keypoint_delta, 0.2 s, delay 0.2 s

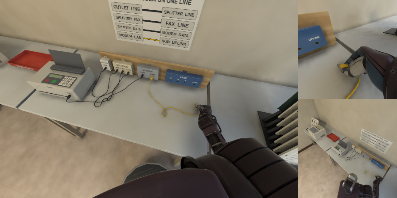R 304 635 380, -29 69 66, 92 2 38, 1, tips 13 29 104, 14 47 105, 6 37 55, -8 34 49, -18 33 45. Base. Head -19 55. Camera 655, 0 82 57, 100 0 0

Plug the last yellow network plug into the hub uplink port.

R505470505484481509476487503t501507498i501493497m500500499r500501500l500501499 B500500500
